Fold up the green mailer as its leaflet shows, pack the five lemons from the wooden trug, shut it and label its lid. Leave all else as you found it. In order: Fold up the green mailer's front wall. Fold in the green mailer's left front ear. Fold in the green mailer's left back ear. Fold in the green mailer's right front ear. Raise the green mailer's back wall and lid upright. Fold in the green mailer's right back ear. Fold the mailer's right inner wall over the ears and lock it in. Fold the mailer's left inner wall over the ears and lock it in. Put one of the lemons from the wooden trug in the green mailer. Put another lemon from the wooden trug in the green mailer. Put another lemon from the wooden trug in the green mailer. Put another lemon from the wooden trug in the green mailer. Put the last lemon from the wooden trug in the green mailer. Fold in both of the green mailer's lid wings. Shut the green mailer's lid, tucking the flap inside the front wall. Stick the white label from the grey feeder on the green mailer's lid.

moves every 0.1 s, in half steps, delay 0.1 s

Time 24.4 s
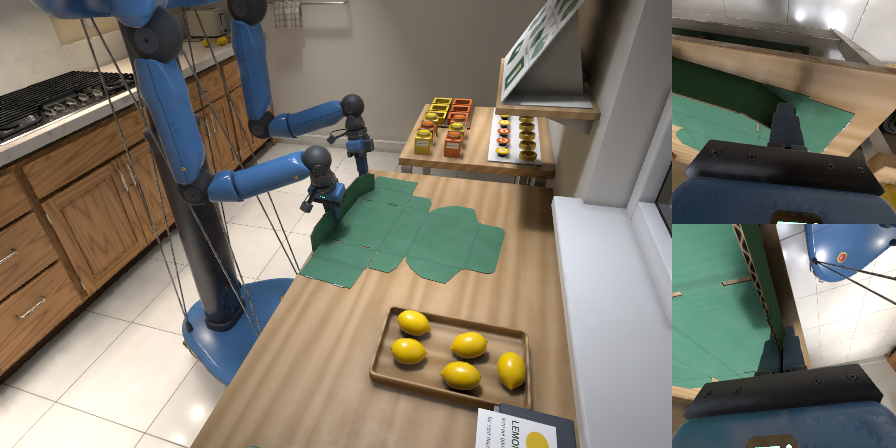C535 R488680512514594531410499544007e401636490 L516675558514596476541516590000e433636592

L517500434507498487500
L499498434508500484500
L481498439509500482500
L466500448508498484500
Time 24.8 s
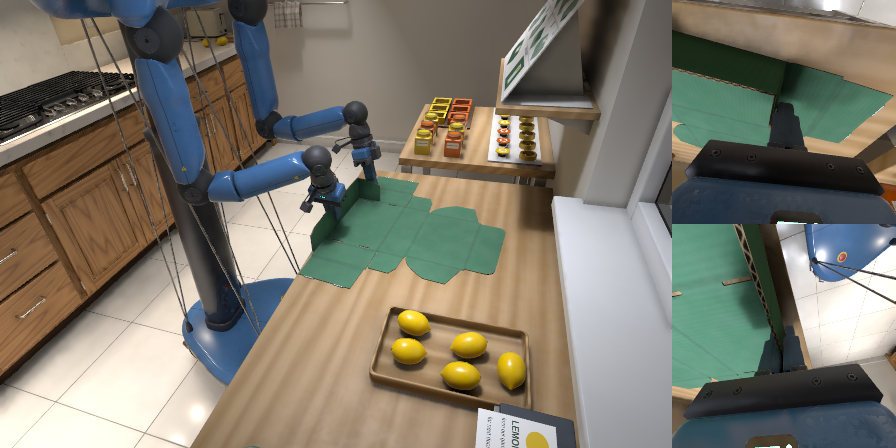C535 R488680512514594531410499544007e401636490 L519675545522596481542508590000e436636591

L452500463505500489500
L447500480502500494500
L465500493
hold
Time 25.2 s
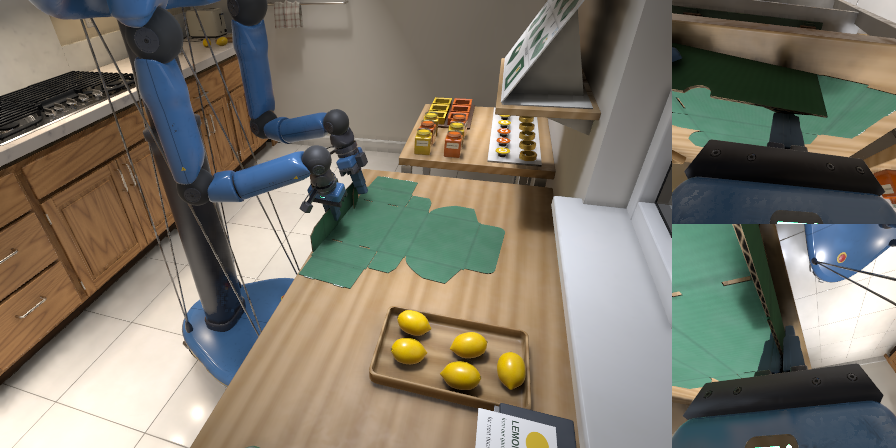C535 R487680512514594531410499543007e401636490 L508675537532594486541499591000e430636595

hold
hold
L500450500
L502400501
